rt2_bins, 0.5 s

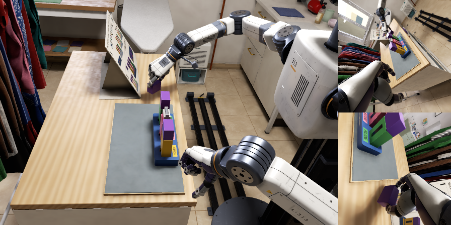R 552 -370 88, 28 -27 -92, 70 71 0, 34, tips 15 13 125, 14 80 126, 6 44 63, -10 42 57, -22 41 51. L 494 288 227, 35 5 -93, -14 99 0, 36, tips 15 -12 124, 15 -82 125, 7 -43 74, -10 -40 66, -21 -39 60. Base. Camera 637 719 796, -12 -77 -62, -99 8 9

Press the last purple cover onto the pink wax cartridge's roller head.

0 124 165 205 129 128 158 205 128 128 128 128 128 128 128 128 128 128 129 127 128 128 128 128 128 128 128 128 128 160 128 128 128 128 128 128 128 128 128 128 128 128 128 128 128 128 128 128
